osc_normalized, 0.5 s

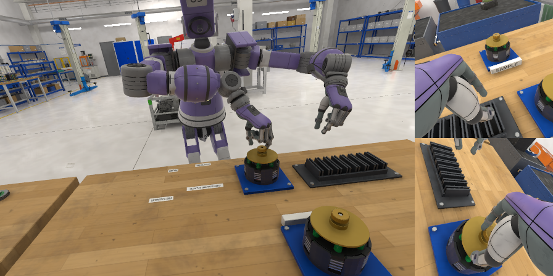R 480 73 121, -1 0 -100, 84 55 -1, 26, tips 15 18 124, 17 74 125, 7 44 74, -10 40 66. L 538 261 168, -7 -37 -93, -98 17 0, 11, tips 15 -28 124, 15 -66 126, 6 -43 74, -10 -40 66. Base. Camera 1045 -218 440, -89 18 -41, 24 97 -9

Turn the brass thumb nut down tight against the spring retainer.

[-0.075, -0.192, -0.004, 0.002, -0.007, 0.107, 0.42, 0.000, 0.000, 0.000, -0.001, -0.009, 0.000, 0.000, 0.000, 0.000, 0.000, 0.000, 0.000, 0.000, 0.000, 0.000, 0.000, 0.000, 0.000, 0.77, 0.000, 0.000, 0.000, 0.000, 0.000, 0.000, 0.000, 0.000, 0.000, 0.000, 0.000, 0.000, 0.002, -0.001, -0.001]
